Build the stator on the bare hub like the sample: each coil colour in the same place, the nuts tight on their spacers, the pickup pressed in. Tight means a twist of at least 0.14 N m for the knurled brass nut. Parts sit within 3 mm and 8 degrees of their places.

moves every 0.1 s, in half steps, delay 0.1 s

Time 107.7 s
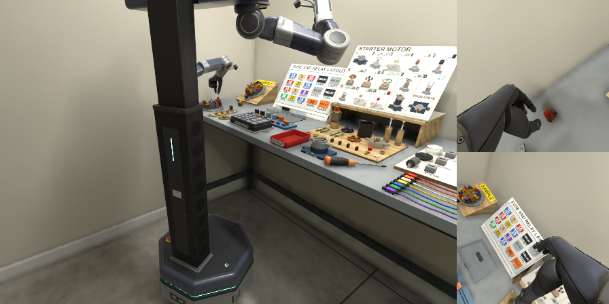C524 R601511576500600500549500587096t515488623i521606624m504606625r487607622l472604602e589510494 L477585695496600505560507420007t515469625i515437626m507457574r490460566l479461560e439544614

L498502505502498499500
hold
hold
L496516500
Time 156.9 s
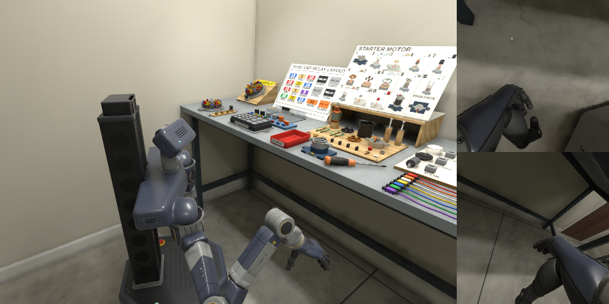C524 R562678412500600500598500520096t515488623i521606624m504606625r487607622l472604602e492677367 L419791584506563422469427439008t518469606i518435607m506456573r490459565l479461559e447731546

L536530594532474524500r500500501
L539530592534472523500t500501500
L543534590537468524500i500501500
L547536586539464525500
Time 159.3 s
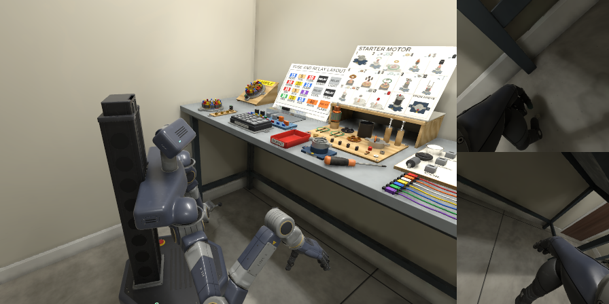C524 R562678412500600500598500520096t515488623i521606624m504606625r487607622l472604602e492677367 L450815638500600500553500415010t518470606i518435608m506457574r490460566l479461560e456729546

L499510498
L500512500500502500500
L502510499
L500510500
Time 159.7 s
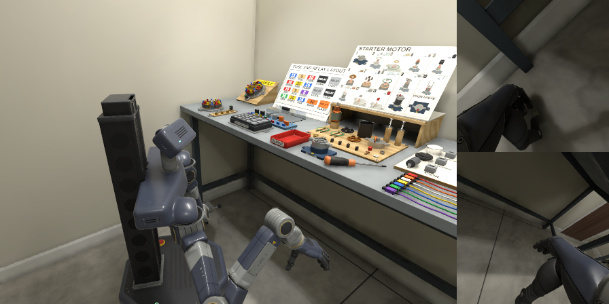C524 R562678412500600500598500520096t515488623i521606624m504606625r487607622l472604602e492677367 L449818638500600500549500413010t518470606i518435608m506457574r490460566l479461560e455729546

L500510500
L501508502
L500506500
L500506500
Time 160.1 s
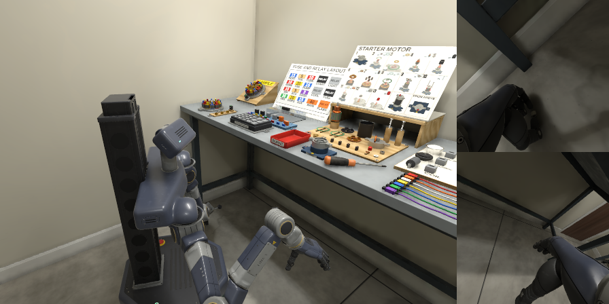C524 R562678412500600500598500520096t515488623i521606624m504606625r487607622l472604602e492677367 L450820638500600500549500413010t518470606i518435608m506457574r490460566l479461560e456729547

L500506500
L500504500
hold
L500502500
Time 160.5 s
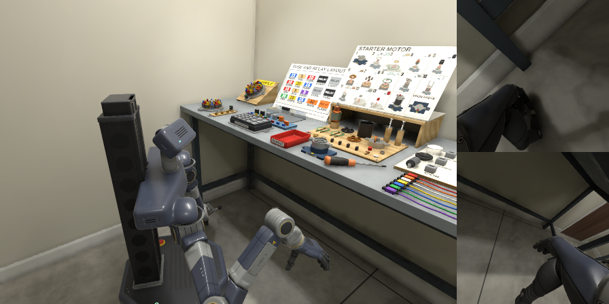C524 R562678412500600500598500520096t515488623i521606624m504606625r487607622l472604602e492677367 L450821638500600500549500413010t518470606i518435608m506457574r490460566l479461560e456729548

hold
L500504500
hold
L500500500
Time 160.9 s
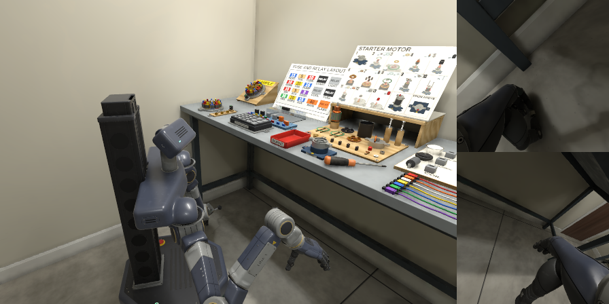C524 R562678412500600500598500520096t515488623i521606624m504606625r487607622l472604602e492677367 L450821638500600500549500413009t518471606i518436607m506457574r490460566l479461560e456729548

hold
hold
Li499499501
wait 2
L499500498500498500500
L500500496t500496500i500503501
L498500496500498500500t500495500i501505500
L499500498
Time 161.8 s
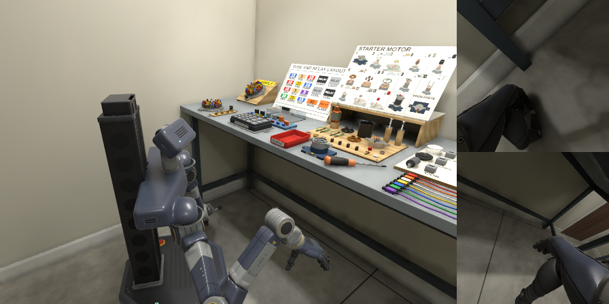C524 R562678412500600500598500520096t515488623i521606624m504606625r487607622l472604602e492677367 L450821638500600500550500413007t518469606i518436608m506457574r490460566l479461560e456729548

Li501506500
Lt500499500i500505500
Lt500499500i500505500
Lt500498500i501505500
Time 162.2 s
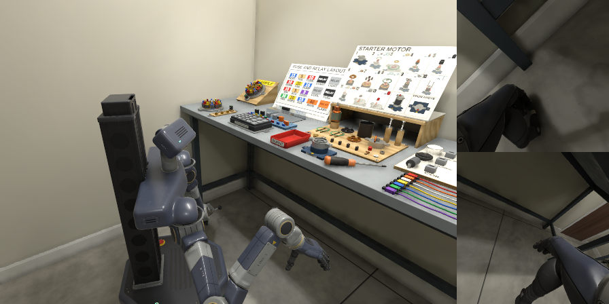C524 R562678412500600500598500520096t515488623i521606624m504606625r487607622l472604602e492677367 L449821638500600500551500414000t518465606i518443608m506457574r490460566l479461560e456729548

Lt500497500i501505500
Lt500500499i500501499
Lt500498498i500502497m500500498r500500498l500500498
Lt501496497i501504497m500500497r500500497l501500497
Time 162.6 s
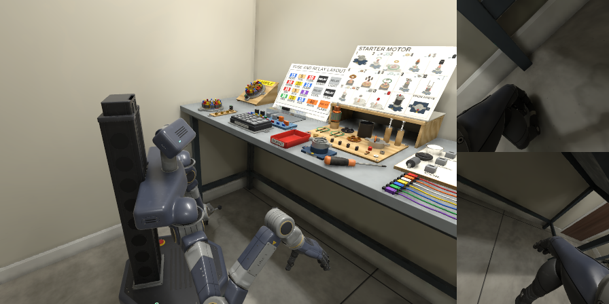C524 R562678412500600500598500520096t515488623i521606624m504606625r487607622l472604602e492677367 L450821638500600500551500414000t517465606i519445608m506457574r490460566l479461560e456729548

Lm500500497
Lm500500497r500500497l501499497
L500496500i500505498m500500497r500500497
L500492500m500500497l500500498
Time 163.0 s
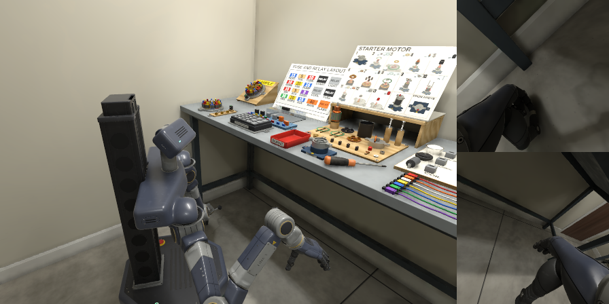C524 R562678412500600500598500520096t515488623i521606624m504606625r487607622l472604602e492677367 L450821638500600500551500414000t518464606i520446608m506457570r490460562l479460556e456729548

L500486500m500500497r500500497l500500498
L500480500
L498478501m500500497r500499497l500499498
L500478500
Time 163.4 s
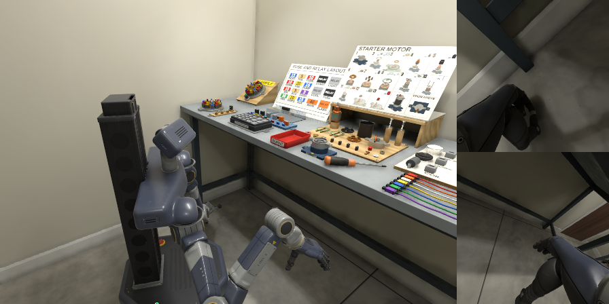C524 R562678412500600500598500520096t515488623i521606624m504606625r487607622l472604602e492677367 L450817638500600500550500414000t518465606i519446608m506456567r490460559l479460554e455729546

L500480500m500500497r500499498l500499498
L500484500
L500492500
Lm500499499r500499499l500499499
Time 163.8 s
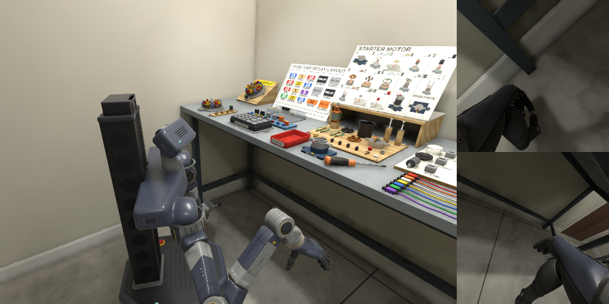C524 R562678412500600500598500520096t515488623i521606624m504606625r487607622l472604602e492677367 L449814638500600500551500414000t518465606i519446608m506456564r490459557l478459552e454730543

hold
hold
L488492490492508497500m500499500r499499499
L474484479483516497500
L457476463471526496500
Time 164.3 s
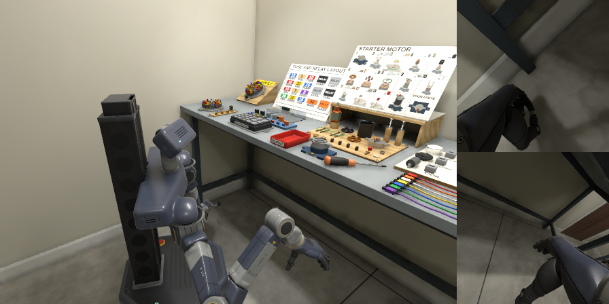C524 R562678412500600500598500520096t515488623i521606624m504606625r487607622l472604602e492677367 L448812636501600496547496412000t518465606i519446608m506455563r490458556l478458551e453730542

L448468450461534493500e472504489
L445464438455540487500
L443462430455542482500
L446462424458540478500
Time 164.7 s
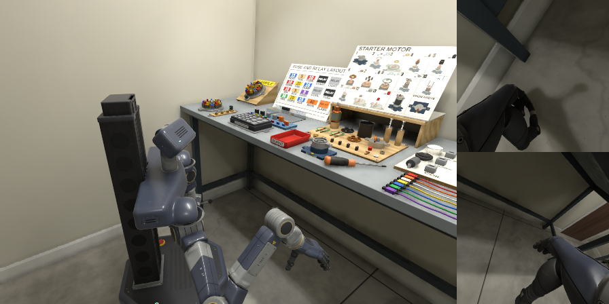C524 R562678412500600500598500520096t515488623i521606624m504606625r487607622l472604602e492677367 L436805623503594467522467408000t518465606i519446608m506455563r490457556l478458551e448731540

L451464419460536478500
L455468415462532478500
L459472413464528478500
L463474409466524477500
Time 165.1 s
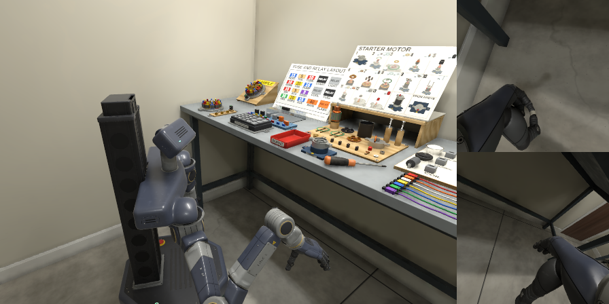C524 R562678412500600500598500520096t515488623i521606624m504606625r487607622l472604602e492677367 L426797604505580441491441420000t518465606i519446608m506455563r490457556l478458551e448731543

L467474407466522477500
L467474407468520476500
L469476411471518477500
L476482429475514481500
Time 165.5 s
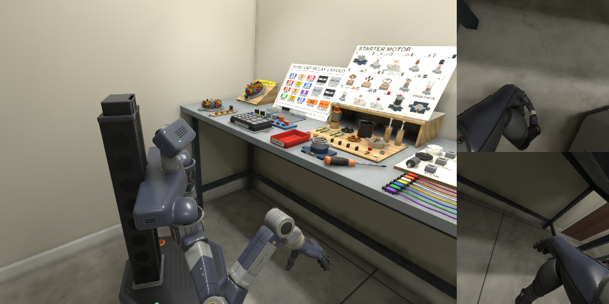C524 R562678412500600500598500520096t515488623i521606624m504606625r487607622l472604602e492677367 L418790583507563423467428438000t518465606i519446608m506455563r490457556l478458551e446731545

L485488452482510487500
L493494477490504494500
L496498493
hold
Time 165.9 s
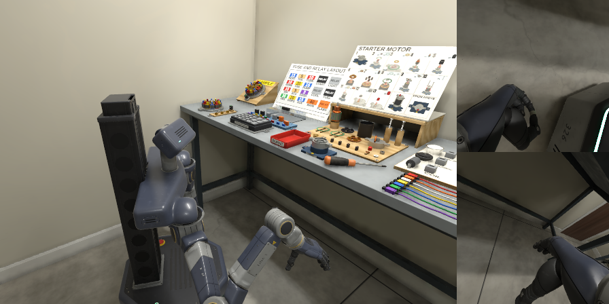C524 R562678412500600500598500520096t515488623i521606624m504606625r487607622l472604602e492677367 L416787574507554416458425448000t518465606i519446608m506455563r490457556l478458551e445731546

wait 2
R498496501 L500498500
R498490501e500492500 L500492500e500492500
R500482500e500484500 L500486500e501484502
R499476498e500478500 L500480500e501476502
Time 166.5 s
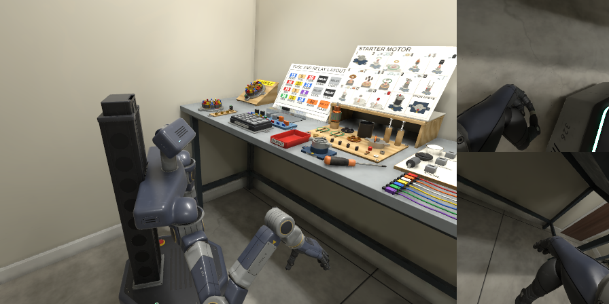C524 R562677412500600500598500520096t515488623i521606624m504606625r487607622l472604602e493676367 L416786574507554416458425449000t518465606i519446608m506455563r490457556l478458551e445730547

R498472501e500474500 L500472500e500472500
R498466501e500468500 L500466500e500466500
R498460501e500462500 L500462500e500462500
R498454501e502456499 L500456500e500460500
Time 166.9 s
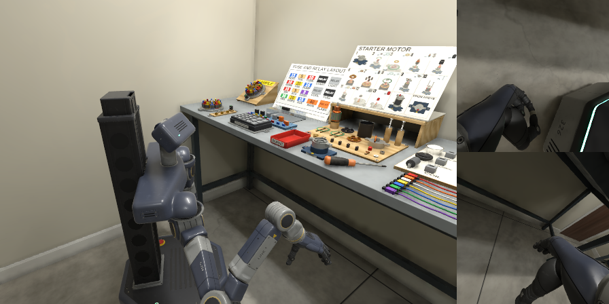C524 R562670412500600500598500520096t515488623i521606624m504606625r487607622l472604602e493670367 L416780574507554416458425449000t518465606i519446608m506455563r490457556l478458551e446724547

R500450500e502454499 L500450500e499460498
R499454498e502456499 L498454501e499460498
R497456499e500460500 L498458501e498460501
R497458499e500460500 L500462500e501460502
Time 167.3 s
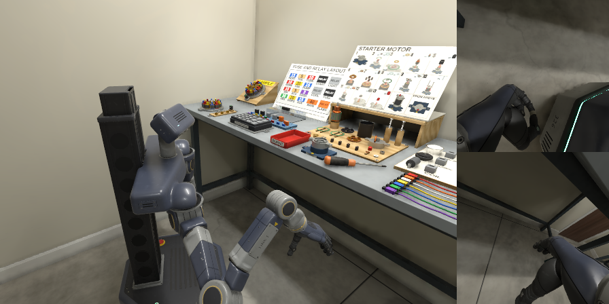C524 R562661412500600500598500520096t515488623i521606624m504606625r487607622l472604602e493660367 L416771574507554416458425449000t518465606i519446608m506455563r490457556l478458551e445715546

R498460501e500460500 L500462500e500460500
R500460500e500462500 L500462500e500460500
R500458500e500460500 L500460500e500460500
R498458501e500460500 L500458500e500460500
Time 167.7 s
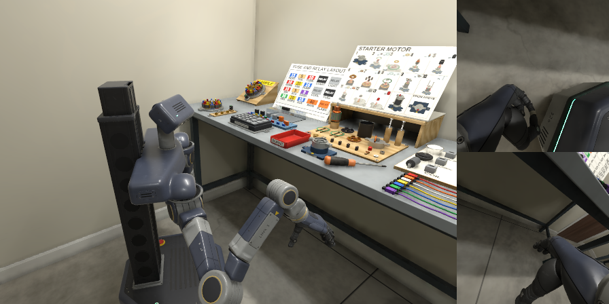C524 R562651412500600500598500520096t515488623i521606624m504606625r487607622l472604602e493651367 L416761574507554416458425449000t518465606i519446608m506455563r490457556l478458551e445706546

R497460499e500462500 L500460500e500460500
R497458499e500460500 L500460500e500460500
R498460501e500460500 L500462500e500460500
R498460501e500462500 L497462499t500496499i501505496e500460500
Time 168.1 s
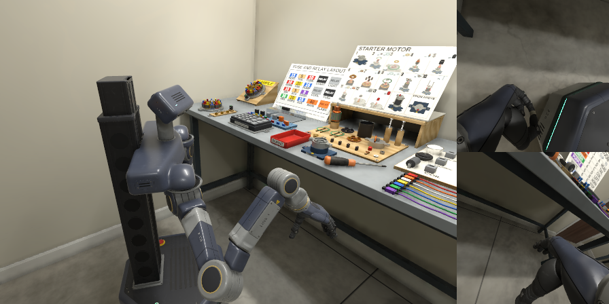C524 R562642412500600500598500520096t515488623i521606624m504606625r487607622l472604602e493642367 L416752574507554416458425449000t518465606i519446608m506455563r490457556l478458551e445697546

R498458501e500460500 L497460499e500460500
R497458499e500458500 L500460500e500460500
R497460499e500460500 L500460500e500460500
R498460501e500462500 L500462500e500460500
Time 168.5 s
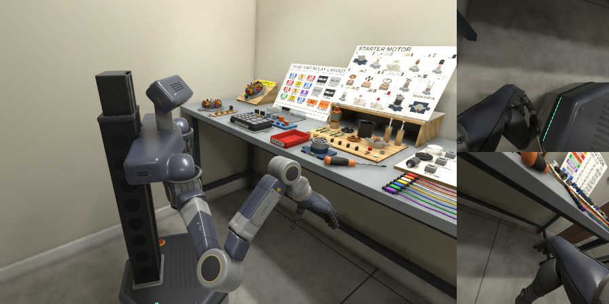C524 R562633412500600500598500520096t515488623i521606624m504606625r487607622l472604602e493633367 L416743574507554416458425449000t518465606i519446608m506455563r490457556l478458551e445688546

R498456501e500458500 L500458500e500460500
R498458501e500458500 L500458500e500460500
R499460498e500462500 L498462501e501460502
R499460498e500462500 L498464501e499460503
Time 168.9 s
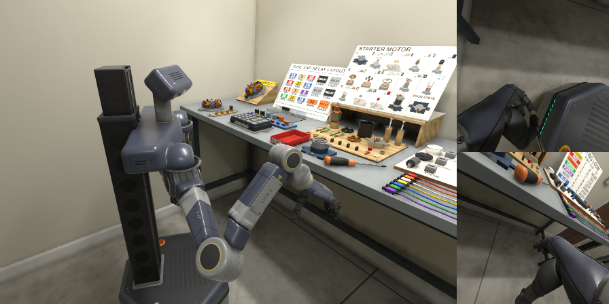C524 R562624412500600500598500520096t515488623i521606624m504606625r487607622l472604602e493624367 L416734574507554416458425449000t518465606i519446608m506455563r490457556l478458551e445679546

R498460501e500462500 L500462500e500460500
R498458501e500460500 L500458500e500460500
R498458501e500460500 L498460501e500460500
R498458501e500460500 L498460501e500460500
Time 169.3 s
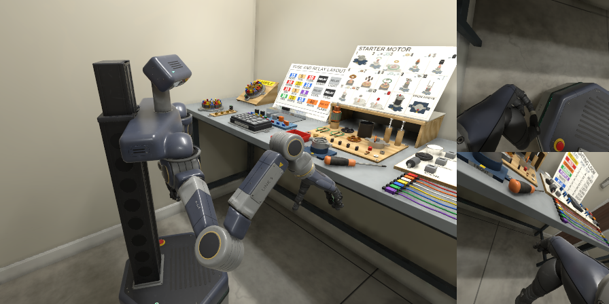C524 R562616412500600500598500520096t515488623i521606624m504606625r487607622l472604602e493615367 L416726574507554416458425449000t518465606i519446608m506455563r490457556l478458551e445670546

R498460501e500460500 L500460500e500460500
R497460499e500460500 L500460500e500460500
R497458499e500460500 L499460498e500460500
R497458499e500460500 L497460499e500460500
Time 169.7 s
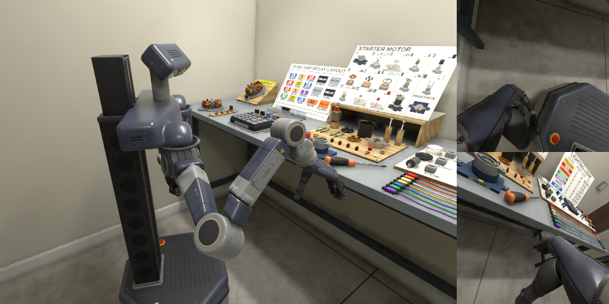C524 R562606412500600500598500520096t515488623i521606624m504606625r487607622l472604602e493606367 L416716574507554416458425449000t518465606i519446608m506455563r490457556l478458551e445661546

R498458501e500460500 L498460501e500460500
R498460501e500462500 L500462500e500460500
R498460501e500460500 L500462500e500460500
R498460501e500460500 L498460501e500460500
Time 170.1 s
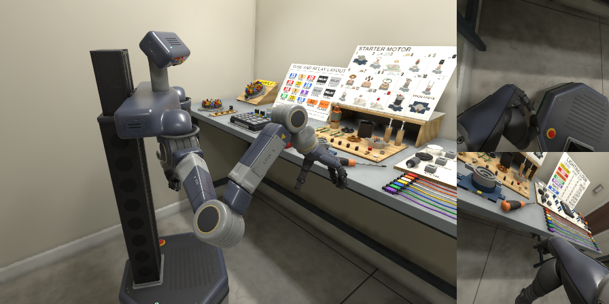C524 R562597412500600500598500520096t515488623i521606624m504606625r487607622l472604602e493597367 L416707574507554416458425449000t518465606i519446608m506455563r490457556l478458551e445652546

R497458499e500460500 L498458501e500460500
R497458499e500460500 L500460500e500460500
R498458501e500460500 L500462500e500460500
R498460501e500460500 L497462499e500460500
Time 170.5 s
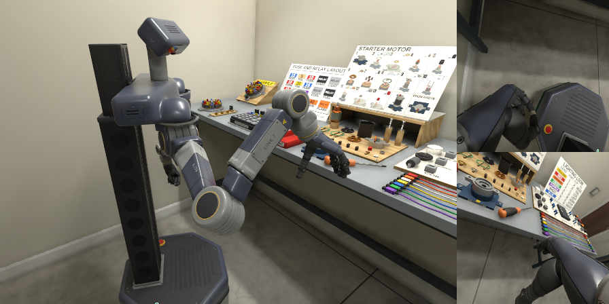C524 R562589412500600500598500520096t515488623i521606624m504606625r487607622l472604602e493588367 L416699574507554416458425449000t518465606i519446608m506455563r490457556l478458551e445643546

R498462501e498462501 L497464499e501460502
R497468499e496466500 L500468500e501460502
R497474499e496474500 L500474500e498464501
R498482501e498482501 L498482501e498476501
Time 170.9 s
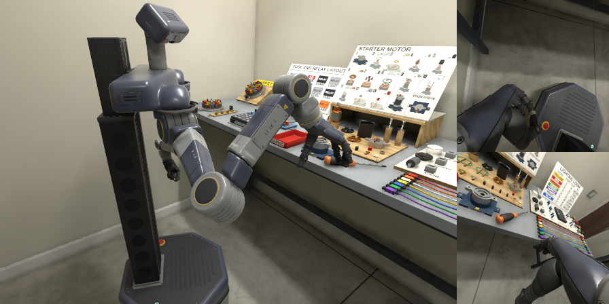C524 R562581412500600500598500520096t515488623i521606624m504606625r487607622l472604602e493579367 L416691574507554416458425449000t518465606i519446608m506455563r490457556l478458551e446634547

R498488501 L498490501e500490500
Le500498500
hold
hold
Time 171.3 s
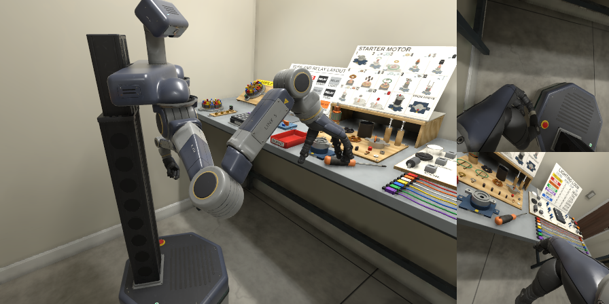C524 R562578412500600500598500520096t515488623i521606624m504606625r487607622l472604602e492577367 L416688574507554416458425449000t518465606i519446608m506455563r490457556l478458551e445631547

R498494501 L497496499
R498490501e500492500 L498490501e500492500
R496482502e500484500 L500484500e500482500
R496474500e500474500 L500476500e500474500
R497466499e500466500 L497468499e500466500
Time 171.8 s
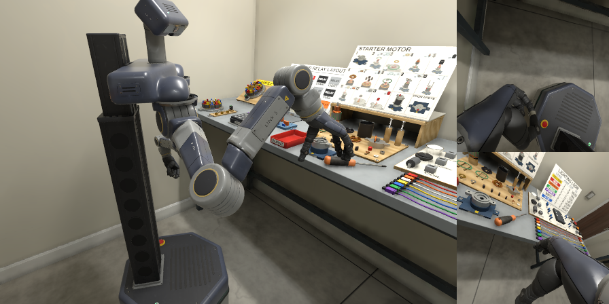C524 R562576412500600500598500520096t515488623i521606624m504606625r487607622l472604602e492575367 L416686574507554416458425449000t518465606i519446608m506455563r490457556l478458551e445629547

R498458501e500460500 L498458501e500460500
R498450501e503454501 L500452500e500458500
R498446501e504452500 L500448500e500458500
R498450501e503454501 L498452501e500458500
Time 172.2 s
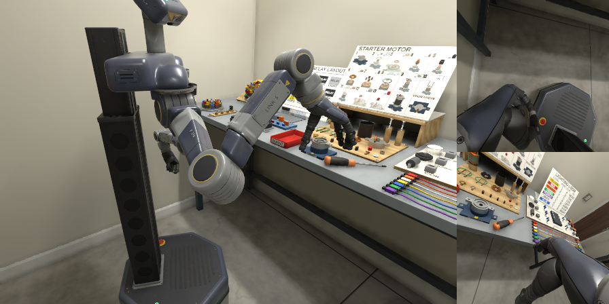C524 R562567412500600500598500520096t515488623i521606624m504606625r487607622l472604602e493566367 L416676574507554416458425449000t518465606i519446608m506455563r490457556l478458551e445621546

R497456499e500458500 L498458501e500458500
R497458499e499460498 L498460501e500458500
R497458499e500458500 L498458501e500460500
R498458501e500458500 L500458500e500460500
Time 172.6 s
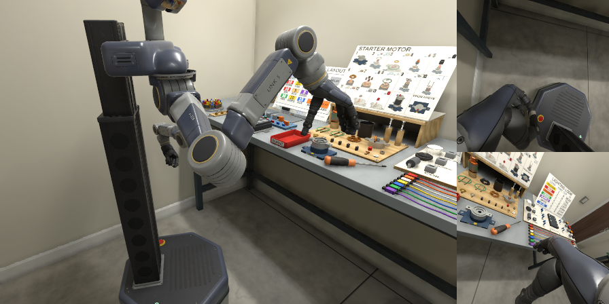C524 R562556412500600500598500520096t515488623i521606624m504606625r487607622l472604602e493556367 L416666574507554416458425449000t518465606i519446608m506455563r490457556l478458551e445611546

R498456501e500458500 L499458498e500460500
R497458499e500460500 L497460499e500460500
R497460499e500462500 L498462501e500460500
R497458499e500460500 L498460501e500460500
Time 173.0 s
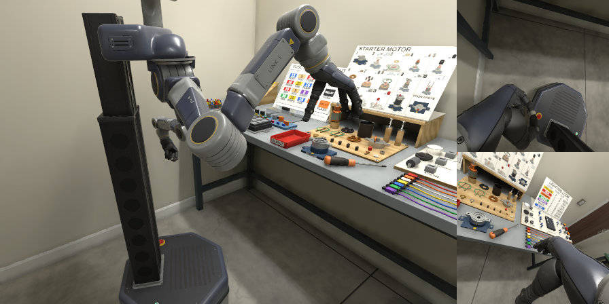C524 R562547412500600500598500520096t515488623i521606624m504606625r487607622l472604602e493547367 L416657574507554416458425449000t518465606i519446608m506455563r490457556l478458551e445602546

R498460501e500460500 L500460500e500460500
R498458501e500460500 L500460500e500460500
R498460501e500460500 L498462501e500460500
R497458499e500460500 L497460499t501496499i501504498e500460500
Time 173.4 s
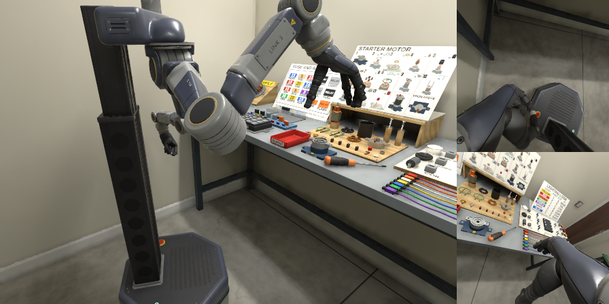C524 R562538412500600500598500520096t515488623i521606624m504606625r487607622l472604602e493538367 L416648574507554416458425449000t518465606i519446608m506455563r490457556l478458551e445593546

R496458500e500460500 L497458499e500460500
R496460502e500462500 L498462501e500460500
R498462501e500462500 L498464501e501460502
R498458501e500460500 L498460501e500460500
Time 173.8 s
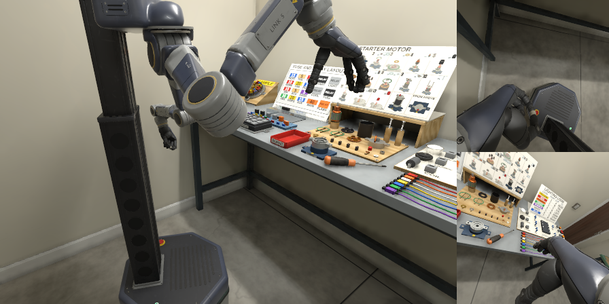C524 R562529412500600500598500520096t515488623i521606624m504606625r487607622l472604602e493529367 L416639574507554416458425449000t518465606i519446608m506455563r490457556l478458551e445584546

R497458499e500460500 L498458501e500460500
R497458499e500460500 L499460498e500460500
R497460499e500462500 L500462500e500460500
R498458501e500460500 L498460501e500460500
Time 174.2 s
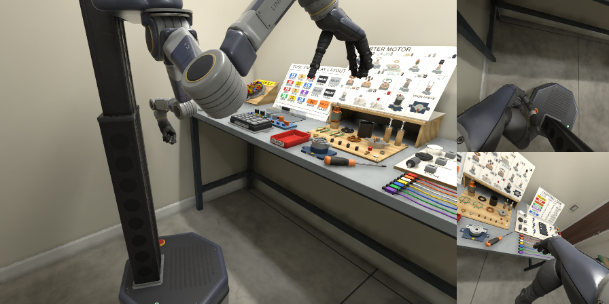C524 R562522412500600500598500520096t515488623i521606624m504606625r487607622l472604602e493520367 L416631574507554416458425449000t518465606i519446608m506455563r490457556l478458551e445575546

R496460502e500462500 L498462501e500460500
R496468502e497466499 L498468501e501460502
R497476499e496474500 L497478499e499466503
R497484499e498484501 L498486501e498480501
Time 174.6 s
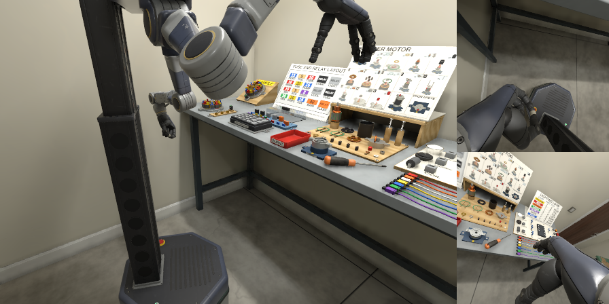C524 R562512412500600500598500520096t515488623i521606624m504606625r487607622l472604602e493512367 L416622574507554416458425449000t518465606i519446608m506455563r490457556l478458551e445566547

hold
hold
L497498499
hold
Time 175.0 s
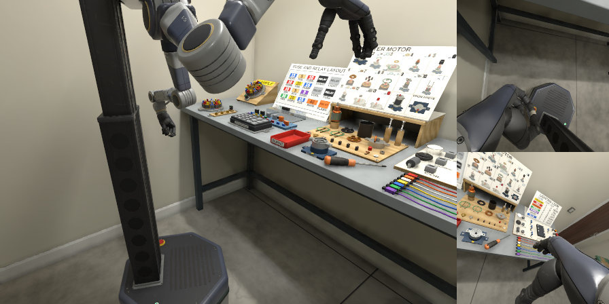C524 R562511411500600500598500520096t515488623i521606624m504606625r487607622l472604602e492510367 L416621574507554416458425449000t518465606i519446608m506455563r490457556l478458551e445564547

hold
B500500501
B503501506
B507502516
B511504527
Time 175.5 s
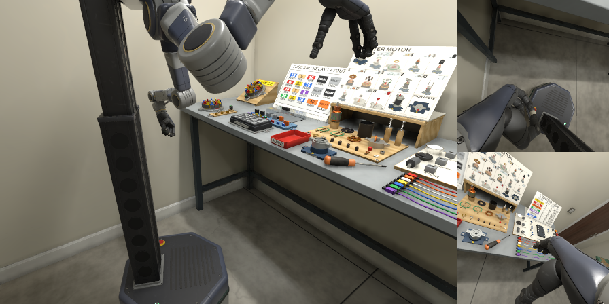C524 R562511412500600500598500520096t515488623i521606624m504606625r487607622l472604602e494510368 L415620574507554416458425449000t518465606i519446608m506455563r490457556l478458551e445564547

B516505537
B520506546
B523508555
B525509562
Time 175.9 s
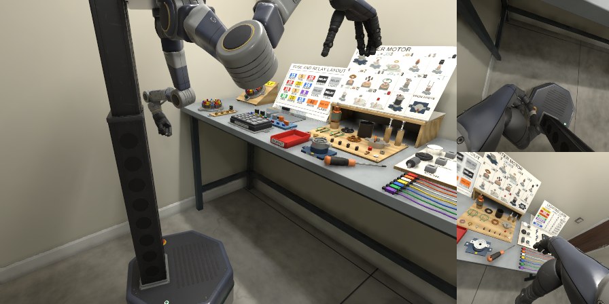C524 R575510431500600500595500531096t515488623i521606624m504606625r487607622l472604602e511510379 L411620575516554417464425444000t518465606i519446608m506455563r490457556l478458551e444564552

R497498504 B528510567
B530511572
B531512575
B532512577
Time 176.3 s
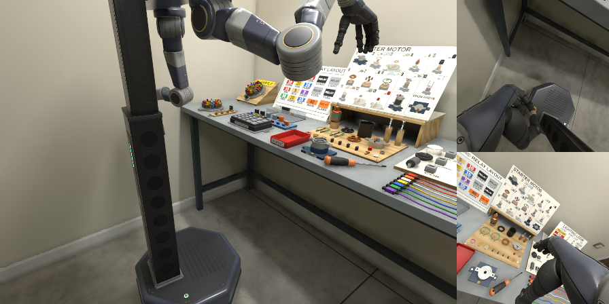C524 R593511469500600500586500550096t515488623i521606624m504606625r487607622l472604602e541510405 L403620576533554423476425438000t518464606i519446608m506455563r490457556l478458551e439564560

B532512577
B531511576
B530511572
B528510568
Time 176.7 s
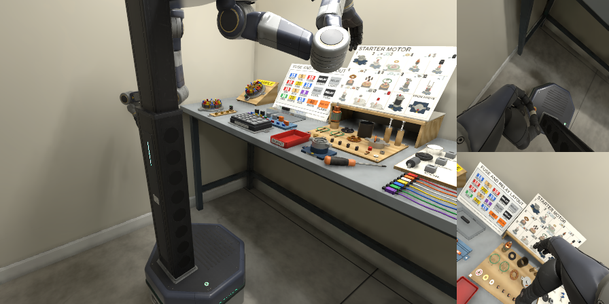C524 R604511517500600500572500569096t515488623i521606624m504606625r487607622l472604602e568510442 L393620576550554433492425434000t518464606i519446608m506455563r490457556l478458551e432564569

B526509562
B523508556
B520507547
B516506538
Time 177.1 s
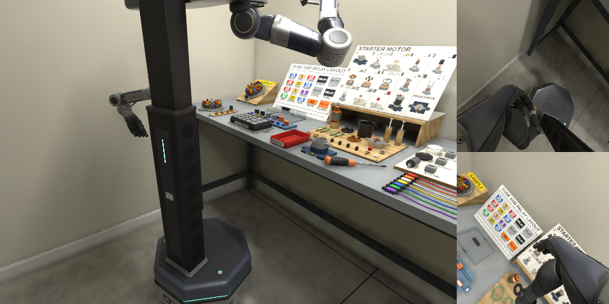C524 R603511557500600500557500582096t515488623i521606624m504606625r487607622l472604602e583510477 L385620573563554444505425434000t518464606i519446608m506455563r490457556l478458551e425564574

B512504528
B507502518
B503501508
hold
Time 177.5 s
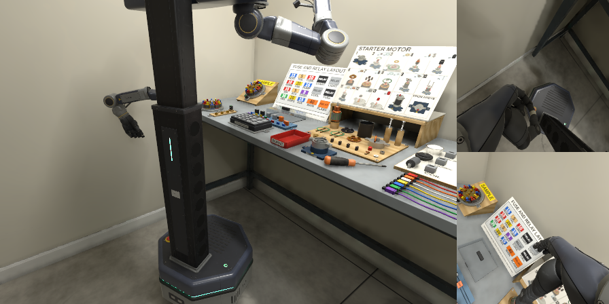C524 R600511576500600500549500587096t515488623i521606624m504606625r487607622l472604602e588510494 L382621572568554450511425435000t518464606i519446608m506455563r490457556l478458551e422564576

hold
hold
hold
L496492515504504504500
